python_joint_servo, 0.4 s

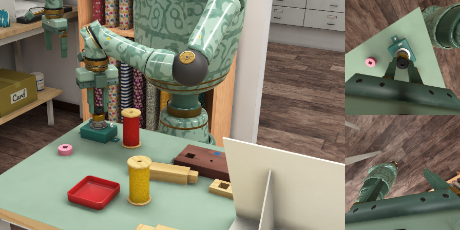R joints -23 108 -5 132 -118 63 -147, 295 -382 939, 0 0 -100, 0 -100 0, 110. L joints 55 23 -70 106 98 -125 11, 395 72 892, 0 0 -100, -96 27 0, 29. Torso joints 373. Base. Camera 1044 1181 1432, -59 -70 -40, -77 63 3
right.servo_j([-0.403, 1.889, -0.085, 2.304, -2.068, 1.101, -2.573])
right.gripper.move(0.110)
left.servo_j([0.951, 0.401, -1.222, 1.843, 1.709, -2.180, 0.189])
left.gripper.move(0.029)
torso.move(0.373)
base.move(0.000, 0.000, 0.000)

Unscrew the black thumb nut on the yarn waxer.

right.servo_j([-0.407, 1.888, -0.082, 2.303, -2.070, 1.101, -2.572])
left.servo_j([0.982, 0.411, -1.262, 1.843, 1.707, -2.136, 1.091])
left.gripper.move(0.000)
base.move(0.000, 0.000, -0.001)
